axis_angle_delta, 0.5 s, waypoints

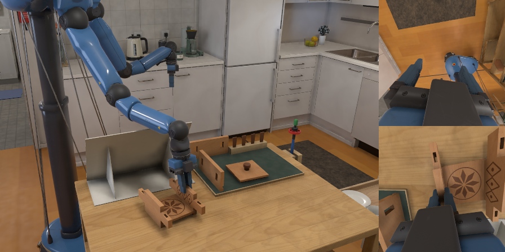R 516 -626 80, 11 -18 -98, -87 -49 -1, 15. L 485 415 185, 0 0 -100, 0 -100 0, 94. Base. Camera 449 -1738 809, 6 92 -39, 100 -7 1

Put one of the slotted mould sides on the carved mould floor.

right position: -0.1 0.0 0.0; rotation: -0.50 0.85 -0.16 0.2; gripper: 3.0
left position: 0.0 0.0 0.0
base: 0.0 0.0 0.0
